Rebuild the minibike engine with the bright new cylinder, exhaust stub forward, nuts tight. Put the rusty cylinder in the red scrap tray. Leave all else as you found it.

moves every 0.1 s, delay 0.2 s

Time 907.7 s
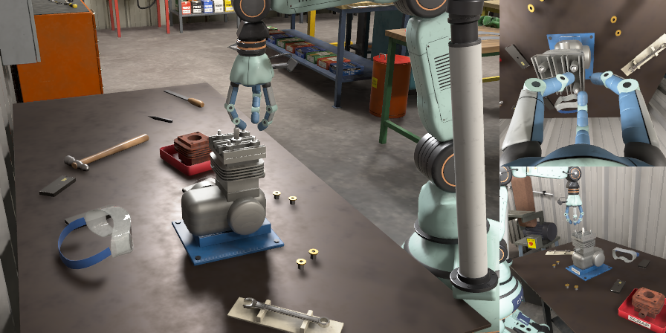C525 R501605537501600502482502402030t500477646i519512646m480511646e587538546

R527531472
R521542478
R514547485499500500500
R510550488
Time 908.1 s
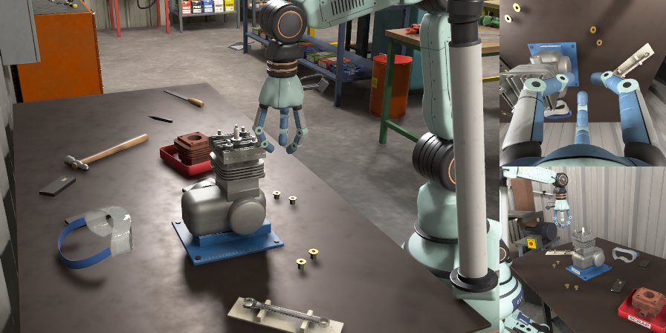C525 R516616521501600502482502402030t500477646i519512646m480511646e596536548

R509551490
R509550490
R509551490
R509550491500500501500
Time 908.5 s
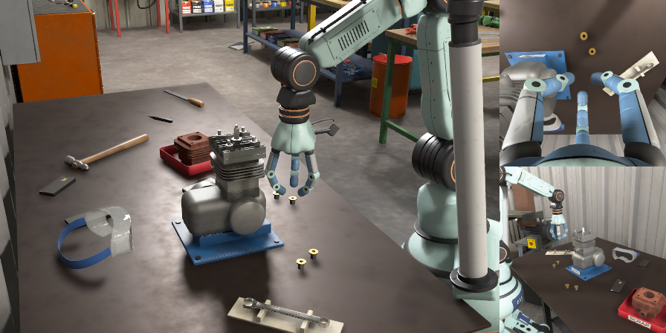C525 R521638516501600501482501402030t500477646i519512646m480511646e590537546

R508547492
R506543493499500501500
R503533496
R501521499
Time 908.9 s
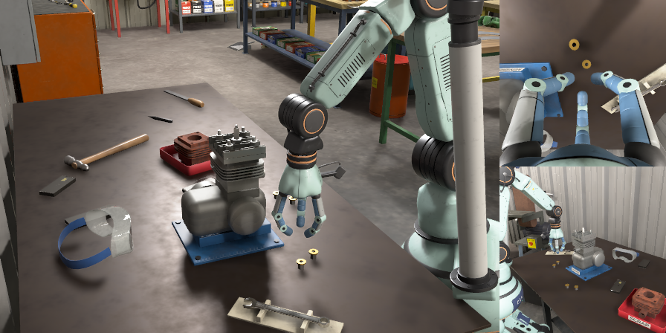C525 R524657512500600502482502402030t500477646i519512646m480511646e583539542

R501510501
hold
hold
hold
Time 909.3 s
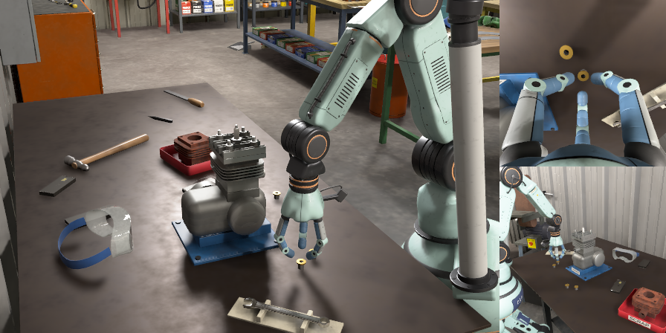C525 R525668511500600501482501402030t500477646i519512646m480511646e576541540

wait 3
R500504499
R500509499
R500511500
R500511500
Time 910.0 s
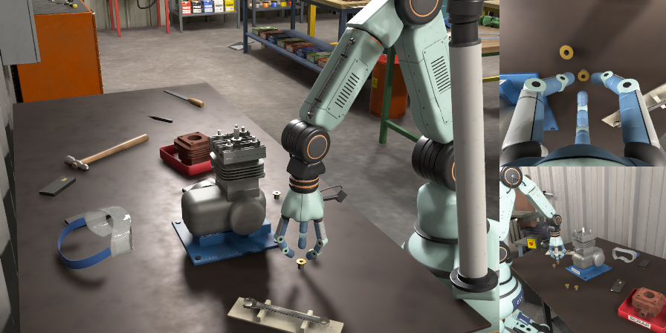C525 R525668511499600500482500402030t500477646i519512646m480511646e576541539

R500510500
R501508500
hold
R500501500
